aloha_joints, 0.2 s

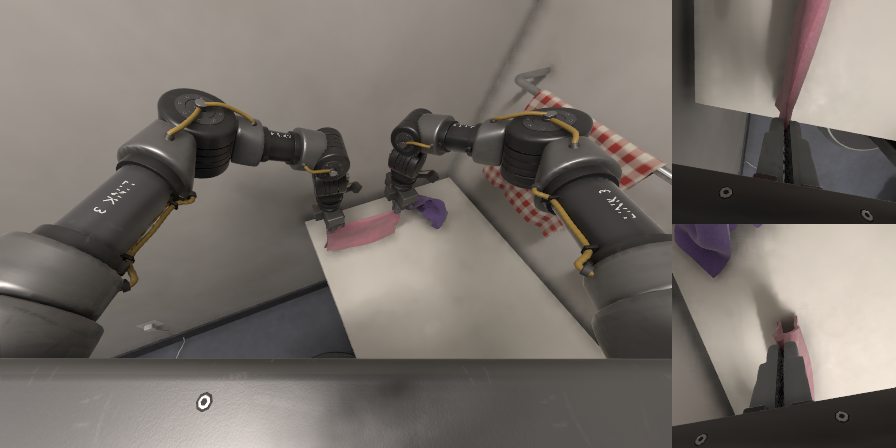R joints 82 14 -108 65 -71 -3 33, 604 -193 133, 4 -8 -100, -94 -34 -1, 3. L joints 86 -3 -117 73 -63 4 -82, 530 17 134, 0 0 -100, -94 -34 -1, 4. Torso joints 856. Base. Head 0 56. Camera 121 0 760, 56 0 -83, 0 -100 0
[1.505, -0.060, -2.049, 1.274, -1.100, 0.066, -1.429, 0.03, 1.435, 0.246, -1.886, 1.136, -1.241, -0.054, 0.572, 0.03, 0.856, 0.000, 0.000, 0.000, 0.001, 0.977]

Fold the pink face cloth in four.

[1.531, -0.057, -2.028, 1.312, -1.124, 0.072, -1.403, 0.00, 1.458, 0.270, -1.870, 1.187, -1.273, -0.054, 0.596, 0.01, 0.856, 0.000, 0.000, 0.000, 0.000, 0.977]
